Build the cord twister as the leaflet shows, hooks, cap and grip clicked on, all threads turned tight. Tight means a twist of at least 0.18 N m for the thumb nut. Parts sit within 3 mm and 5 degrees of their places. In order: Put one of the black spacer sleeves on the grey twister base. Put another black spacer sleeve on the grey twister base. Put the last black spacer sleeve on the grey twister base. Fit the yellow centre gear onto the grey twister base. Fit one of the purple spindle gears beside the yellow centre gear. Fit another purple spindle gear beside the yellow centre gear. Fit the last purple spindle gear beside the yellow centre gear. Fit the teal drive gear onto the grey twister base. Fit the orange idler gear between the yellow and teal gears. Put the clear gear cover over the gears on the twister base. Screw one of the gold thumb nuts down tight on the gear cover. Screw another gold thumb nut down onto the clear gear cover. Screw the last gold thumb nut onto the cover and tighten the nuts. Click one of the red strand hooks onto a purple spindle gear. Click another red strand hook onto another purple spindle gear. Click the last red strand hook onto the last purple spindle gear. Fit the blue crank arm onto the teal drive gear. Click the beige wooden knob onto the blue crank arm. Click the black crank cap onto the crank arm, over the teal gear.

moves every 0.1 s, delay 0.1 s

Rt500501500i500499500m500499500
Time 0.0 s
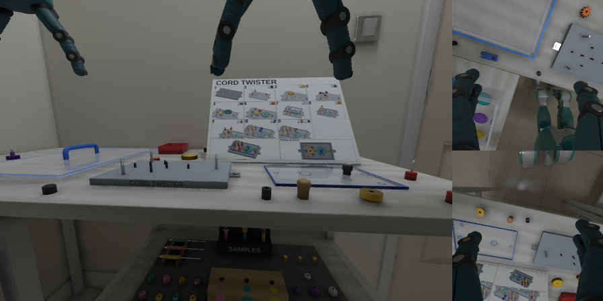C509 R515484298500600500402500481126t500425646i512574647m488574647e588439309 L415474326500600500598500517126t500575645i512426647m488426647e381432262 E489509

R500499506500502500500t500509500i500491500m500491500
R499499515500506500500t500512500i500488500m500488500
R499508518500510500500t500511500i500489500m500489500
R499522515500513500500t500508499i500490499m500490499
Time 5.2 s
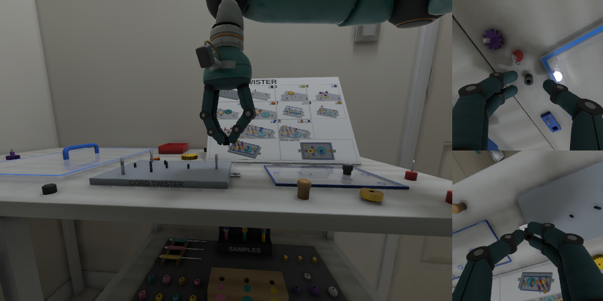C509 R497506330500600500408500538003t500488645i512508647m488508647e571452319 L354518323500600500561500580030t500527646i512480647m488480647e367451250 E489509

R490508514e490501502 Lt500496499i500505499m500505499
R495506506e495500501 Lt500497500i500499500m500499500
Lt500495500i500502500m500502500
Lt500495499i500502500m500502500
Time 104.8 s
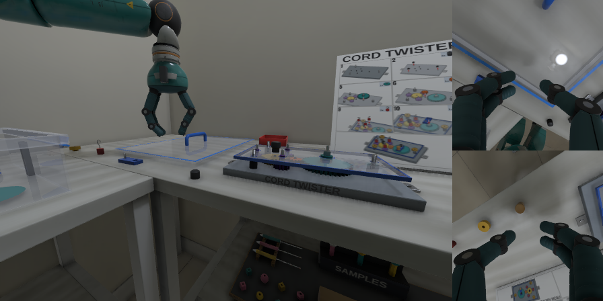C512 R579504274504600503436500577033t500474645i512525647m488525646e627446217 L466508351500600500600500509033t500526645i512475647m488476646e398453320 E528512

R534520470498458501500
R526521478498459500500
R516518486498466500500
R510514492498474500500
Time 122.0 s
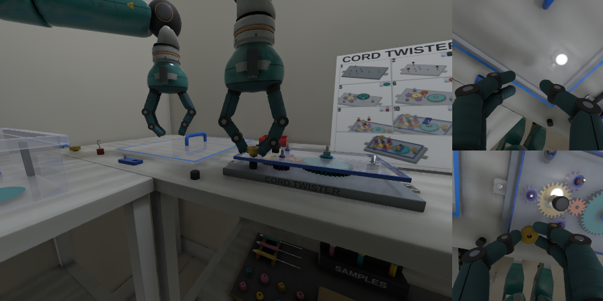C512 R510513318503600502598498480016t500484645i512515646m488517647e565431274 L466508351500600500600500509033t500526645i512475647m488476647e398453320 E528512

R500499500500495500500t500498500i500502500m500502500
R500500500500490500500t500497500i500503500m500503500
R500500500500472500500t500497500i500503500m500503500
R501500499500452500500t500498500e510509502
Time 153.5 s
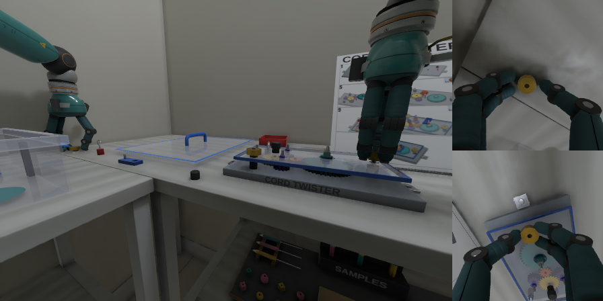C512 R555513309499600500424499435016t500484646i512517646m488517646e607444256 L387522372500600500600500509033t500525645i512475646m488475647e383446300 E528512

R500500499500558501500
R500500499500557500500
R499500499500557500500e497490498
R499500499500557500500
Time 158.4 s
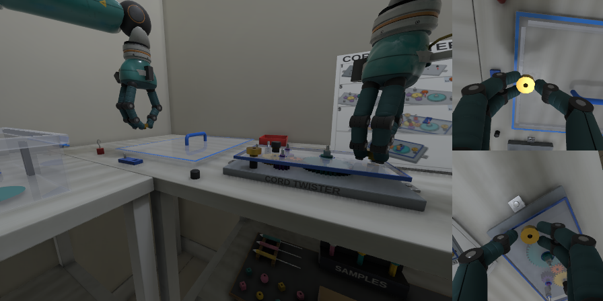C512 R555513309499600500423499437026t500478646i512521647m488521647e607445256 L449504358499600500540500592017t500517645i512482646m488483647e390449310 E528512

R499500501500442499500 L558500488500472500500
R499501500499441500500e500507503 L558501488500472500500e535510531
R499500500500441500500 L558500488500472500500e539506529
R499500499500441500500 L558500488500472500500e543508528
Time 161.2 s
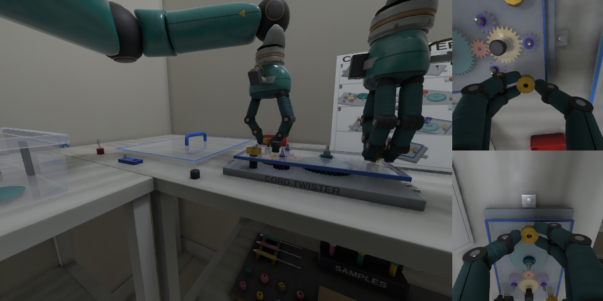C512 R554512309499600499448499415015t500484645i512516647m488516646e607447257 L523512342503600498426503567017t500517645i512482646m488484646e447462340 E528512

R500499500500558501500 L501501500500557499500
R500499500500558500500e498491498 L501500500500558500500
R499499500500558500500 L501500500500558500500
R499499500501559500500e496488498 L501500500500558500500
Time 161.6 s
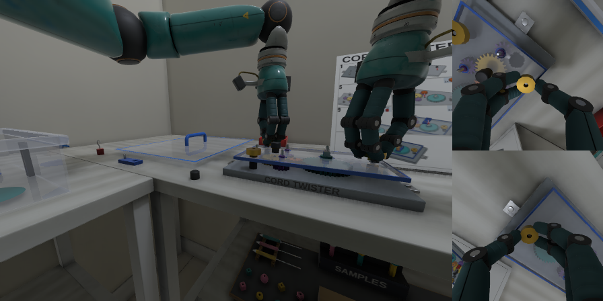C512 R555513309499600500401499484015t500484645i512516647m488516646e607444256 L524512342500600497500503600016t500517645i512482646m488485646e449463340 E528512

R499498500501558500500 L501500500499558500500
R499498500500558500500e496490499 L500500500500558500500
R499499501500559501500 L500500499500558499500
R499498501501559500500e495487498 L500500499500558499500
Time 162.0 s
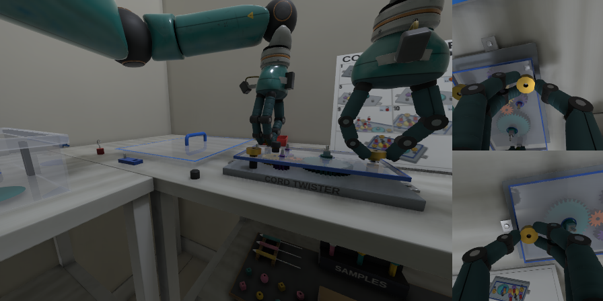C512 R554513308499600500423499564015t500483645i512515646m488516646e606439255 L524512341498600497575503566016t500517645i512482646m488484646e451464340 E528512

R499498501501558500500 L500500499499558500500
R499498501500558500500e494488499 L500500499500558500500
R499498501500558501500 L500500499500558500500
R499498501501559500500e492487500 L499500499500558499500e499498501
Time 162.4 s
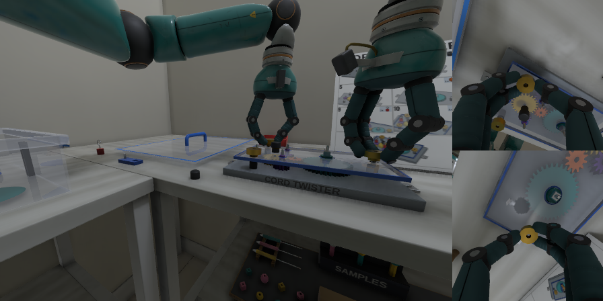C512 R554513308500600500508500600015t500483645i512515646m488516646e603434255 L524512341496600500597504477016t500517645i512482646m488485646e452465340 E528512

R499498502501559500500 L499500500499558499500
R499498502501558500500e490486500 L499500500499558500500
R499498502501558501500 L499500500500558500500
R499498502500559500500e489485499 L499500500500558499500
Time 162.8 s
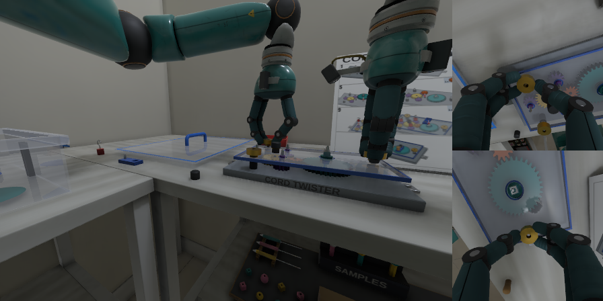C512 R554513308501600500574499567015t500483645i512515646m488516646e600430255 L524512341497600502556503417016t500517645i512482646m488485646e452465340 E528512

R500498502500559500500 L499500500499557499500
R500498502501558500500 L499500500499558500500
R500498502501558500500e489486498 L500500500500558500500
R500498502500545501500 L500500501500558500500
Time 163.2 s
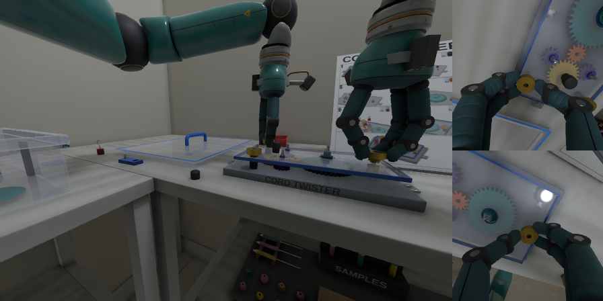C512 R554513309501600499599499487015t500483645i512515647m488516646e596425255 L523512341500600503475503403016t500517645i512482646m488485646e450466340 E528512

R500498501500523500500 L499500501499558499500
L500500501499558500500e496499500
L500500501500558500500
L500500500500546500500
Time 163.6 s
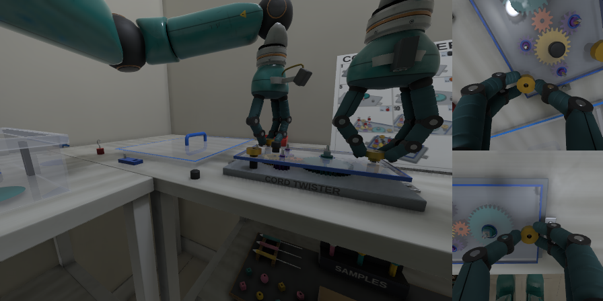C512 R554513309501600499590499457015t500484645i512515647m488517646e593422255 L523512341502600502411503455016t500517645i512482646m488485646e448466340 E528512

L500500500500523500500
hold
hold
Rt500508497i500494498m500494498 Lt500493498i500507498m500505499
Rt500503499i500498499m500498499 L500500500500498500500t500498499i500502499m500502499
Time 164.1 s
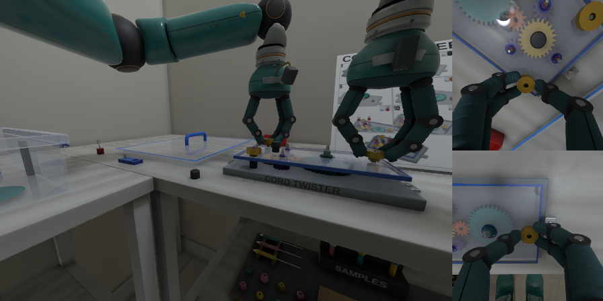C512 R554512309501600499591499458015t500484645i512515647m488517646e593422255 L523512341502600502401503484016t500517645i512482646m488485646e448467340 E528512

Rt500499500i500501500m500501500 L501500500500495500500t500501500i500499500m500499500
Rt500498500i500502500m500502500 L501500500500490500500t500502500i500498500m500498500
Rt500497500i500503500m500503500 L500500499500472500500t500502500i500497500m500497500
R500500500500498500500t500497500i500503500m500503500 L500500498500452500500
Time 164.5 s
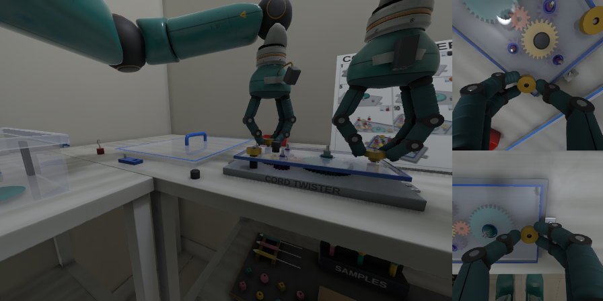C512 R554512309501600499591499458019t500482645i512517647m488519647e593422255 L523512341502600502403503477020t500519646i512481646m488483646e448467340 E528512

R500501500500496500500 L501500498500442500500i500499500
R500502500500491500500 L501500499500440500500i500501500
R500501499500472500500i500502500e505505500 L501500500500440501500t500501500i500501500m500498500e504495500
R500501499500453500500t500499500m500499500 L501500500500440501500t500502500
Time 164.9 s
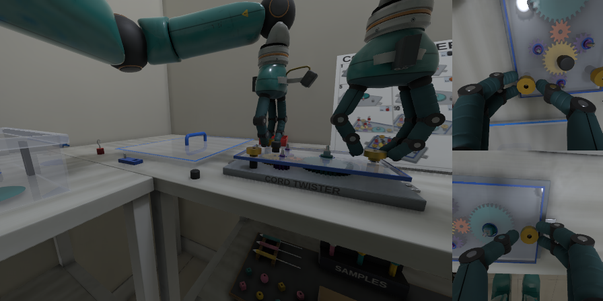C512 R554512309501600500593499464024t500479646i512520647m488521647e594423255 L523512341501600503447503415023t500520646i512479646m488481646e449467340 E528512

R501501499500444500500 L501500499501440500500
R501500499499442499500e510512501 L501500500501440500500i500499500
R500500499499441499500 L502500500501440500500
R500500500500442500500e508510500 L502500501500440501500
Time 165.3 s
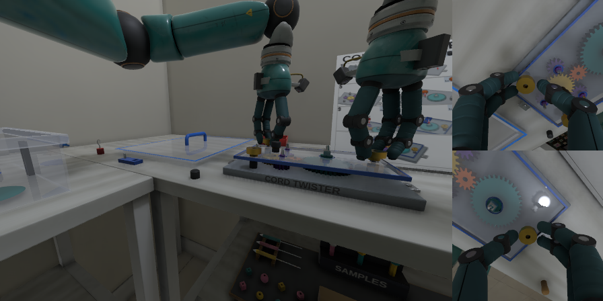C512 R554512309501600500592499539026t500478646i512521647m488521647e598428255 L524512341498600502532503405025t500522646i512480646m488479646e451465340 E528512

R501501500500442500500 L501501501500440501500
R501500500500442500500 L501500501501440500500
R501500499499442500500e508511500 L501500501501440500500
R501500499500441500500 L501499502500440500500
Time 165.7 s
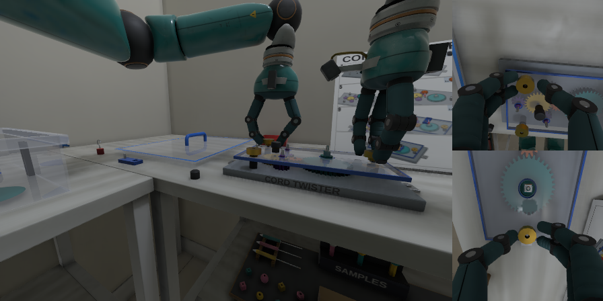C512 R554513309500600501521499598026t500478646i512521647m488520647e603434255 L524512341497600500597503475026t500522646i512479646m488479646e452465340 E528512

R501500500500441500500e506510500 L500500502500440500500
R501501500500442499500 L499500502500440500500
R500500501500442499500e504509501 L499500502501440501500e496496500
R500500500500442500500 L499500501501440501500
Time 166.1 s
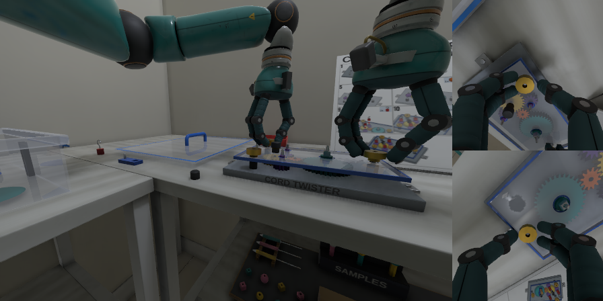C512 R555513309500600501448499586026t500478646i512521647m488520647e605438255 L524512342498600497587503549026t500522646i512479646m488479646e452465340 E528512

R501500500500442500500e503508501 L499500500500440500500
R501500501500441499500 L499500500500440500500
R500500501500441499500 L498500501500440500500
R499501501499442500500e502508502 L498500501500440500500
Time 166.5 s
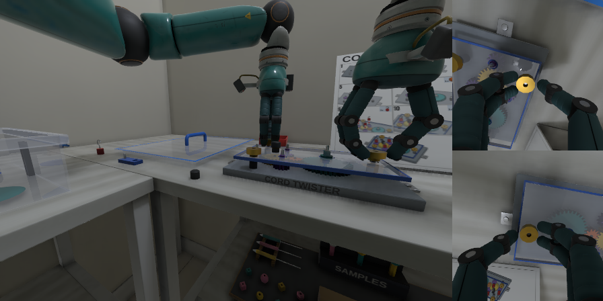C512 R555512309499600501401499517026t500478646i512521647m488520647e607441255 L524512342500600497517503599026t500522646i512479646m488479646e450464340 E528512

R500500501499442500500 L499500500500440501500
R499499501500442499500 L499500499500440501500
R500501500500442499500e501508502 L499500499501440500500e496494499
R499501500500442500500 L498500499501444500500
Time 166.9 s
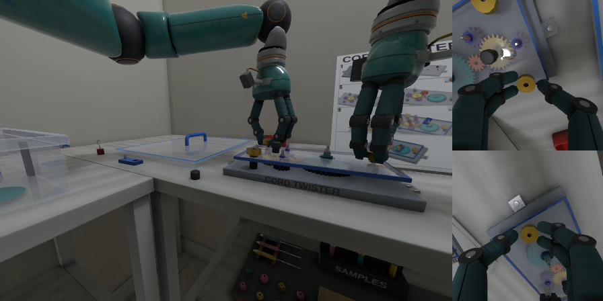C512 R555512309499600499423499436026t500478646i512521647m488520647e607446257 L524512342502600498434503575026t500522646i512479646m488479646e448463340 E528512

R499500500500441500500 L499500500500464500500
R499500500500441500500e500505502 L500500500
R499500500500442500500 L500500500500498500500
R499500500500446500500
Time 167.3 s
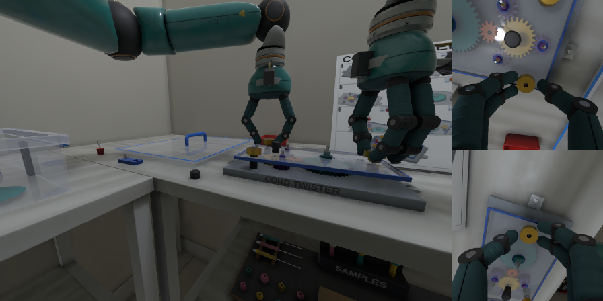C512 R554513309500600499509499400026t500478646i512521647m488520647e608449258 L523512342503600500405503531026t500522646i512479646m488479646e447461340 E528512

R500500500500465500500
hold
R500500500500498500500
hold
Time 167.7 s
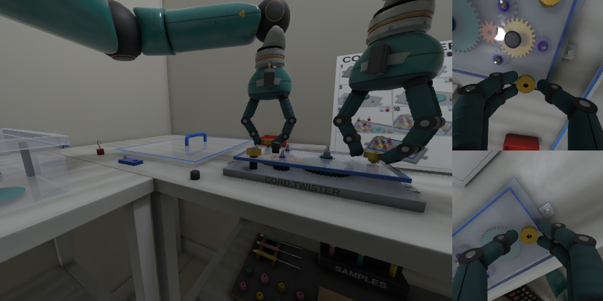C512 R554513309500600499548499413026t500478646i512521647m488520647e608451258 L523512342503600500405503531026t500522646i512479646m488479646e447461340 E528512

Rt500504500i500495500m500496500 Lt500496500i500503500m500504500
R500500500500502500500t500505500i500494500m500495500 Lt500495500i500504500m500505500
R500500500500504500500t500505500i500494500m500495500 Lt500495500
R499500500500505500500t500505500i500494500m500501500 Lt500495500i500504500m500505500
R499500500500508500500t500501499i500498499m500498499 Lt500498499i500501500m500502499
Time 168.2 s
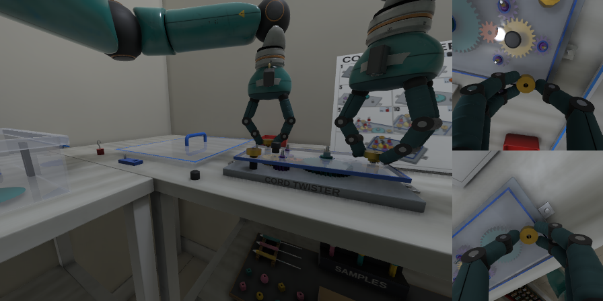C512 R554513309500600499546499411019t500482646i512517647m488518647e608451258 L523512342503600500405503531019t500518646i512481646m488483647e447461340 E528512

R500500501500527500500t500505498i500496498m500495498e499494499 L501499500500502500500t500494497i500504498m500504498
R500500500500547500500t500508497i500493497m500492498 L501499499500504500500t500490495i500507497m500507497
R500500500500556500500t500507498i500494498m500494499e499491498 L501498498500505500500t500489495
R500499500500557500500t500507497m500494498 L501498498500508500500t500489496
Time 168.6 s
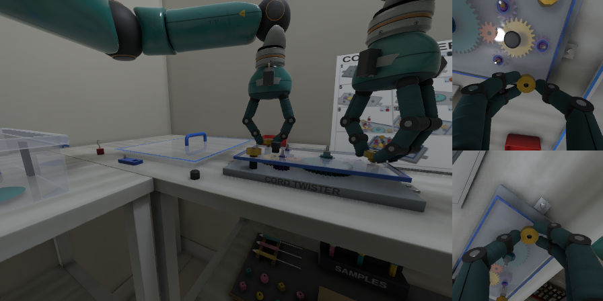C512 R554513309500600499509499400016t500483645i512516647m488517646e608449258 L523512342503600500406503534017t500518645i512482646m488484646e447461340 E528512

R500499500501558500500t500508497i500493497m500493498 L501498499499527500500
R500500500501559500500t500509497i500491497m500492497e499493498 L501498499499548499500
R499499500501559501500t500510496m500492497 L501498499499559499500
R499499500500559501500i500491497e498491498 L501498499500561499500
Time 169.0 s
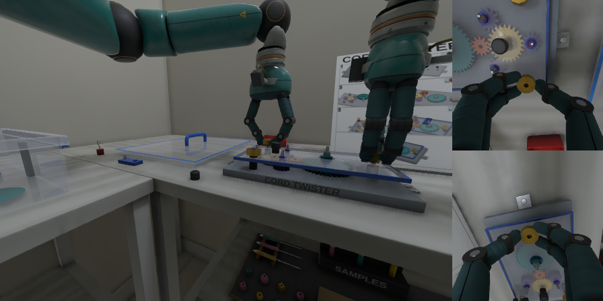C512 R554513309499600499431499427015t500484645i512515647m488517646e607446257 L523512342502600498425503566016t500517645i512483646m488485646e447462340 E528512

R499499500500559500500 L501498499500561500500
R499499500501558500500e497489498 L501498499500561500500
R499499501501558500500 L501498499499561500500
R499499501501559500500e496489499 L500498499499561500500
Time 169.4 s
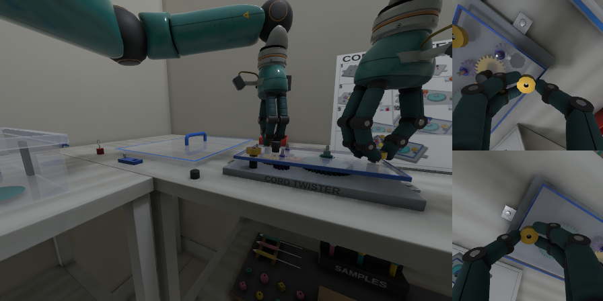C512 R554513309499600500400499505015t500483645i512515647m488516646e607442256 L524512342500600497504503600016t500517645i512483646m488485646e449464340 E528512

R499499501501559500500 L500498499500561499500
R499499501501558501500e495489499 L500498499500560499500
R499499501501558501500 L500498499500560500500
R499499501500558500500e494488499 L500498499500560500500e503497500
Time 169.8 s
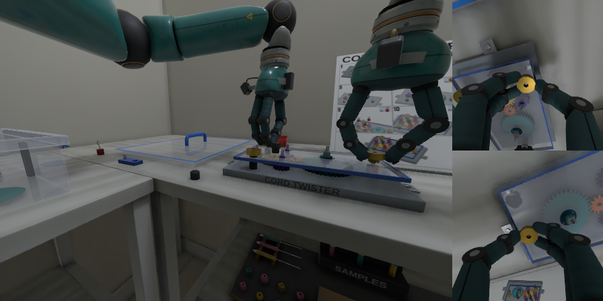C512 R554513308500600501438499579015t500483645i512514647m488516646e605438255 L524512341498600497580503560016t500517645i512483646m488485646e451465340 E528512

R499498501500559500500 L500498500500561500500
R499498502501559500500e493487499 L499498500500560500500
R499499502501559500500 L499498500499560500500
R499499501501558500500t500510496i500494497m500495498e492487499 L500498500499560499500
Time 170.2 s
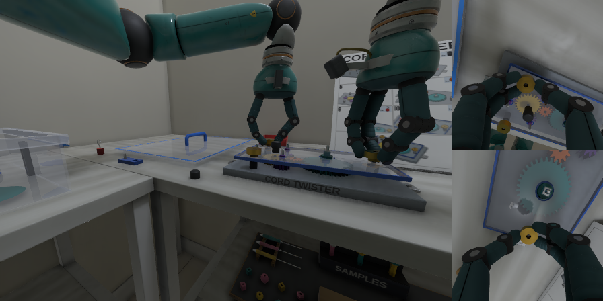C512 R554513308501600501520499598015t500483645i512514646m488516646e602434255 L524512341496600500597504476016t500517645i512483646m488484646e452465340 E528512

R500499502501558500500t500511495i500493497m500494498 L500498500499560499500
R500498502501558501500e491487499 L500498500500560499500
R500498502501559501500t500511496m500493498 L500498501500560499500
R500498502500559500500e489487500 L500498501500560499500
